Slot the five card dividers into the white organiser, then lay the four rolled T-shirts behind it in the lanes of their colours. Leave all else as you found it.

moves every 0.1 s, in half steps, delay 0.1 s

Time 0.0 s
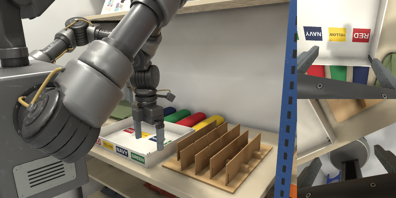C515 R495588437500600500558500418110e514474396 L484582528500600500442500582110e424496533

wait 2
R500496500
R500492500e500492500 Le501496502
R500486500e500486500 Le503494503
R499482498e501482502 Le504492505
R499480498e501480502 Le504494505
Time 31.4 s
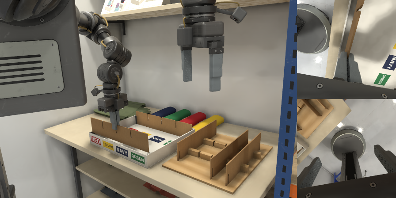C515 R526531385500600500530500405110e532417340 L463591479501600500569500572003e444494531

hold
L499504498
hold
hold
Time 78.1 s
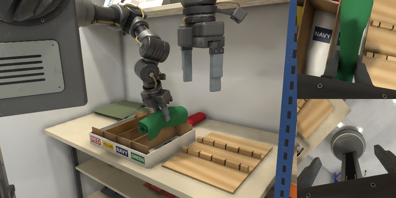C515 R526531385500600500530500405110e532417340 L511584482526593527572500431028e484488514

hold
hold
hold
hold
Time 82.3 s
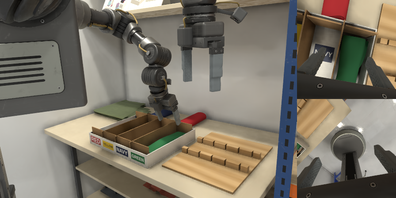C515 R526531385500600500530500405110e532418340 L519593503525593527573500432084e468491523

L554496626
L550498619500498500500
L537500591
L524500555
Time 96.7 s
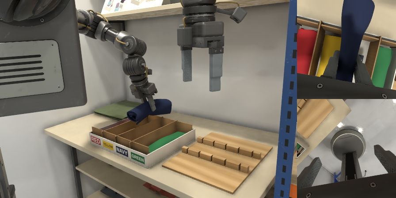C515 R526531385500600500530500405110e532418340 L497584510526593528573500432029e442491532

L488500407500502500500e586512481
L493500444
L496500474
hold
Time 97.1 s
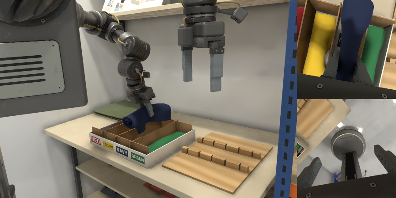C515 R526531385500600500530500405110e532417340 L495584497526593528572500431029e455493528

hold
L500500500
hold
hold
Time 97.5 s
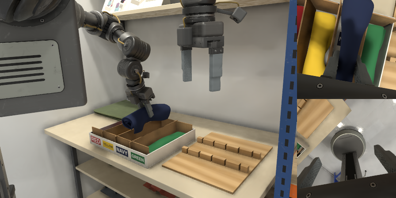C515 R526531385500600500530500405110e532417340 L495584497526593528573500431029e456493528

hold
hold
L499498498
hold
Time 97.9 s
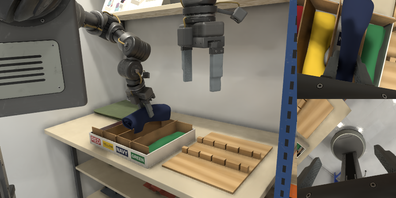C515 R526531385500600500530500405110e532417340 L495584497526593528573500431029e456493528

L501498497
hold
hold
hold
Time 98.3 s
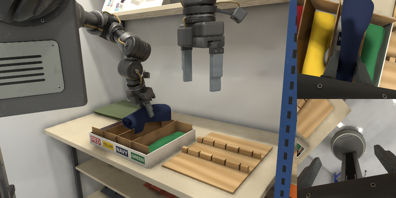C515 R526531385500600500530500405110e532417340 L495584496526593528573500431029e456493528

hold
hold
hold
hold
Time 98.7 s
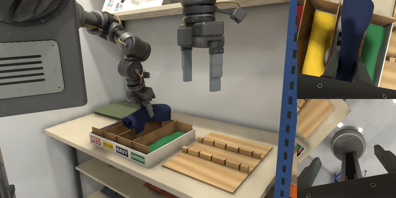C515 R526531385500600500530500405110e532417340 L495584496526593528573500431029e456493528

hold
hold
hold
hold
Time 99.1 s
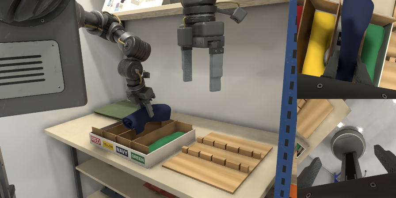C515 R526531385500600500530500405110e532417340 L495584496526593528573500431029e456493528

hold
hold
hold
hold
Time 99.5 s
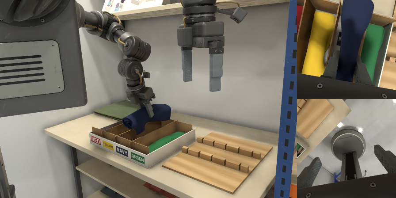C515 R526531385500600500530500405110e532417340 L495584496526593528573500431029e456493528

hold
hold
hold
hold
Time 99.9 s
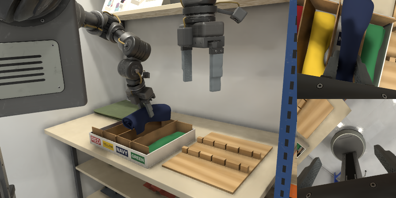C515 R526531385500600500530500405110e532417340 L495584496526593528573500431029e456493528

hold
hold
hold
hold
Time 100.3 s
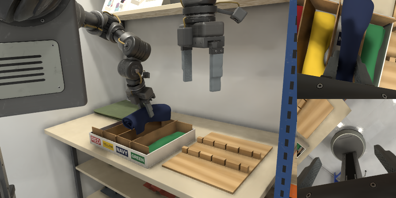C515 R526531385500600500530500405110e532417340 L495584496526593528573500431029e456493528

hold
hold
hold
L500508500
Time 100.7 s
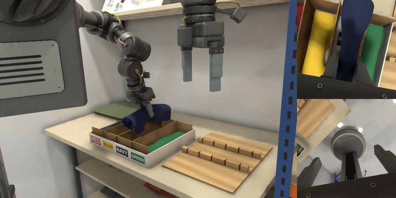C515 R526531385500600500530500405110e532417340 L495584496526593528573500431029e456493528

L500518500
L500542500
L499560498497502499500
L497574499
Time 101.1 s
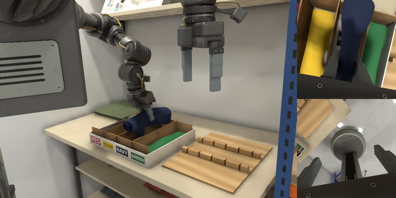C515 R526531385500600500530500405110e532417340 L495592496526593527572500431029e455498528

L498578501
L500578500
L501572497e498538488
L501552497e500526492
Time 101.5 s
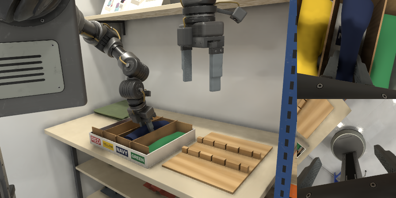C515 R526531385500600500530500405110e532417340 L495609497526593527572500431029e453507526

L499532498500500500514
L500514500
L499506498
hold
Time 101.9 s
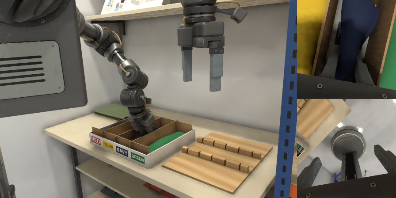C515 R526531385500600500530500405110e532417340 L495612497526593527572500431043e453509526

L499500498500502500497
hold
L500500500500500500500
hold
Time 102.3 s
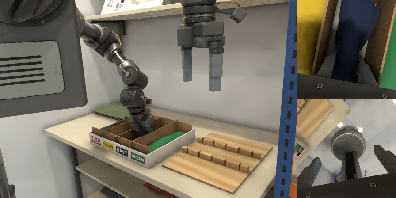C515 R526531385500600500530500405110e532417340 L495612496526593527572500431040e453509526

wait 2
L500486500
L500470500500500500503
L502442499
L499420498500500500508
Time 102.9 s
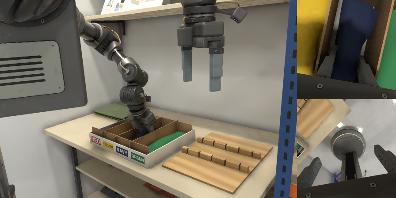C515 R526531385500600500530500405110e532417340 L495606497526593527572500431043e452506527

L500414500
L495428504500500500521
L476450516499500503500
L451468532497500505529
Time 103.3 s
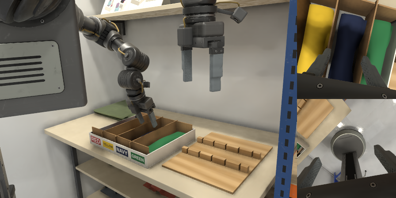C515 R526531385500600500530500405110e532417340 L494592497526593526572499430071e450498529

L422474554494500506500
L401470566492500507525
L390466572492500507500
L389464572492500509500
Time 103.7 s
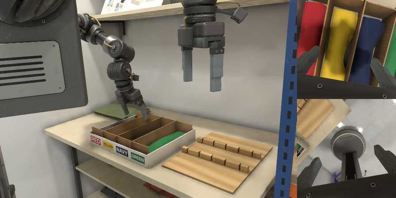C515 R526531385500600500530500405110e532417340 L476586510521595522572500431110e422490533

L394464571492500509500
L394466571492500509500
L396466570492500507500e360468454
L401468566492500507500e385478452
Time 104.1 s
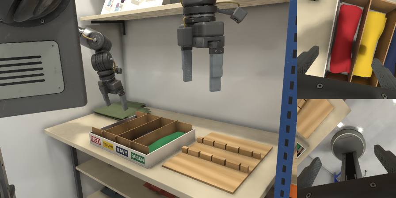C515 R526531385500600500530500405110e532418340 L455579524516597517572500430110e392482527

L425476549e422488464
L455486529497500505500e460494479
L481494512e486500494
hold
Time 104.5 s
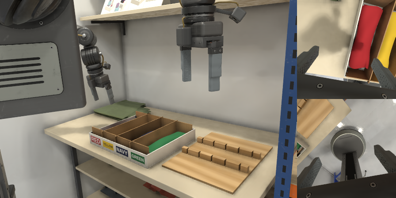C515 R525531385500600500530500405110e532417340 L444576531513598514572500430110e380480521

hold
hold
hold
hold
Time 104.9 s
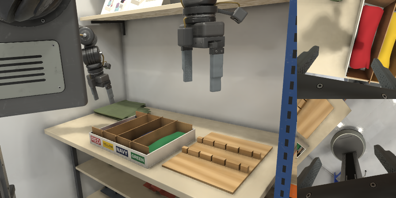C515 R526531385500600500530500405110e532417340 L444576531513598514572500430110e381480521

hold
hold
hold
hold
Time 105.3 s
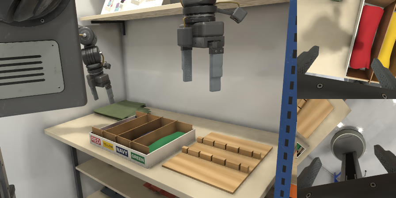C515 R526531385500600500530500405110e532417340 L445576531513598514572500431110e381480521

hold
hold
L500500500
hold
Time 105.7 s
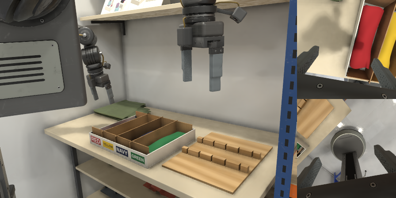C515 R526531385500600500530500405110e532417340 L444576531513598514572500430110e381480521

hold
hold
hold
hold
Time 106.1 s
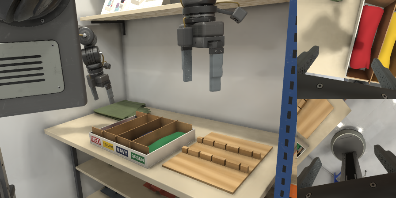C515 R526531385500600500530500405110e532417340 L444576531513598514572500430110e381480521

done
